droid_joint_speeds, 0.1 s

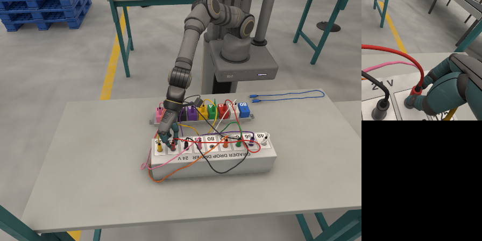R joints 57 57 37 68 135 -26 -135, 597 -336 129, 24 20 -95, 64 -77 0, 2, tips 14 29 104, 14 48 106, 5 38 52. Torso joints 582. Base. Camera 1086 -338 748, -69 4 -72, 7 100 -1

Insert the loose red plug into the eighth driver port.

[-0.01, 0.03, -0.01, -0.01, -0.02, 0.02, 0.01, 1.00, 0.000, 0.000, 0.000, 0.000, 0.000, 0.000, 0.000, 0.000, 0.000, -0.001, 0.000, 0.000, 0.00]
